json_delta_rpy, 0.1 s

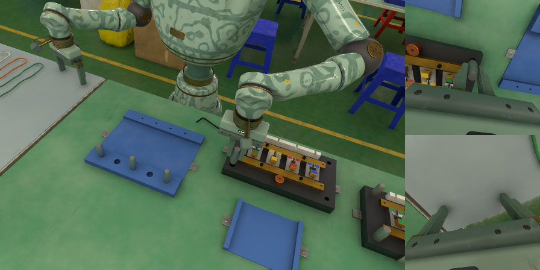R 359 -310 14, 0 0 -100, 0 -100 0, 110. L 326 367 81, 0 -1 -100, 28 -96 0, 21. Base. Camera 794 529 644, -59 -35 -73, -60 80 11

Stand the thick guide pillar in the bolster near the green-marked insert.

{"left": {"position": {"x": 0.1, "y": -0.4, "z": -2.5}, "grip": 0.00}}
